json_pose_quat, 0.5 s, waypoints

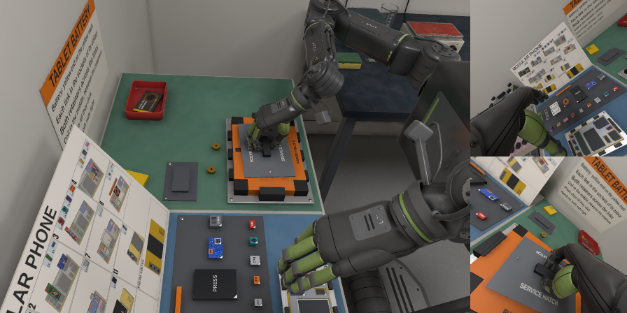R 425 -134 43, 0 0 -100, 100 1 0, 14, tips 15 36 122, 22 65 123, 6 66 123, -10 40 62, -21 40 56. L 408 296 248, 0 0 -100, -100 0 0, 96, tips 15 12 123, 21 -106 124, 4 -106 125, -13 -107 122, -28 -104 102. Base. Camera 575 534 710, -7 -68 -73, -100 3 7
{"right": {"position": [0.425, -0.134, 0.043], "rotation": [0.001, 0.702, 0.712, 0.000], "gripper": 0.014, "thumb": [0.015, 0.036, 0.122], "index": [0.022, 0.065, 0.123], "middle": [0.006, 0.066, 0.123], "ring": [-0.010, 0.040, 0.062], "little": [-0.021, 0.040, 0.056]}, "left": {"position": [0.408, 0.296, 0.248], "rotation": [0.001, 0.707, -0.707, 0.001], "gripper": 0.096, "thumb": [0.015, 0.012, 0.123], "index": [0.021, -0.106, 0.124], "middle": [0.004, -0.106, 0.125], "ring": [-0.013, -0.107, 0.122], "little": [-0.028, -0.104, 0.102]}, "base": [0.000, 0.000, 0.000]}

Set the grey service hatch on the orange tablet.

{"right": {"position": [0.427, -0.135, 0.054], "rotation": [-0.001, 0.703, 0.711, -0.001], "gripper": 0.017, "thumb": [0.016, 0.033, 0.123], "index": [0.024, 0.068, 0.124], "middle": [0.006, 0.066, 0.124], "ring": [-0.010, 0.040, 0.058], "little": [-0.021, 0.041, 0.053]}, "left": {"position": [0.409, 0.296, 0.248], "rotation": [0.001, 0.707, -0.707, -0.001]}, "base": [0.001, 0.000, 0.000]}
